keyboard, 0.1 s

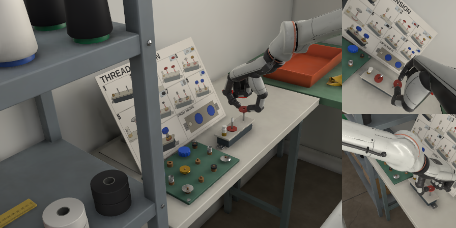R 205 581 1067, 0 100 1, -75 0 66, 12, tips 24 42 155, 25 86 157, 9 64 90, -14 61 80, -31 59 73. Base. Camera 656, -2 48 88, 100 5 0

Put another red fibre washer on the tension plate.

> f2 x12
